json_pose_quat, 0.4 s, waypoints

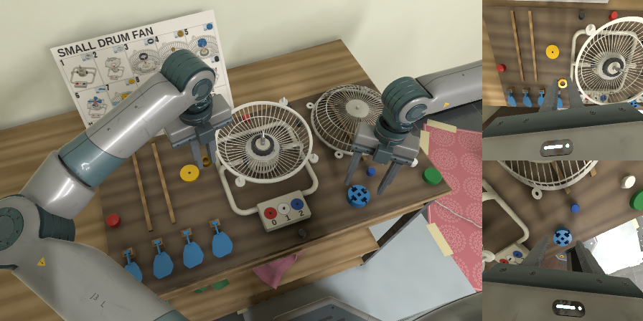R 427 -147 73, -16 13 -98, -64 -77 0, 69. L 569 209 171, -1 1 -100, 18 -98 -1, 21. Base. Camera 150 250 849, 49 -15 -86, -33 -94 -2
{"right": {"position": [0.427, -0.147, 0.073], "rotation": [0.034, -0.935, 0.340, 0.098], "gripper": 0.069}, "left": {"position": [0.569, 0.209, 0.171], "rotation": [0.003, -0.996, -0.089, 0.003], "gripper": 0.021}, "base": [0.000, 0.000, 0.000]}

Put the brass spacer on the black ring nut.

{"right": {"position": [0.426, -0.148, 0.073]}, "left": {"position": [0.599, 0.058, 0.196], "rotation": [0.001, -0.996, -0.088, 0.002], "gripper": 0.000}}
